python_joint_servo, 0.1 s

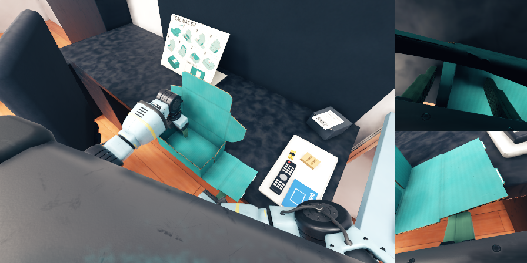R joints 66 -4 -122 86 2 -107 135, 362 4 734, 83 -26 -50, -32 -95 -4, 0. L joints 49 19 -23 71 28 -88 -5, 557 281 756, 13 -4 -99, -33 -95 -1, 76. Torso joints 473. Base. Head 21 53. Camera 134 26 1385, 56 22 -80, 36 -93 0
right.servo_j([1.152, -0.074, -2.137, 1.495, 0.033, -1.871, 2.354])
right.gripper.move(0.000)
left.servo_j([0.859, 0.337, -0.400, 1.246, 0.490, -1.531, -0.087])
left.gripper.move(0.076)
torso.move(0.473)
base.move(0.000, 0.000, 0.000)
head.move(0.366, 0.924)

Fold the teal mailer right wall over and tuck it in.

right.servo_j([1.225, 0.000, -2.095, 1.703, 0.026, -1.925, 2.400])
left.servo_j([0.851, 0.327, -0.418, 1.220, 0.452, -1.488, -0.071])
torso.move(0.472)
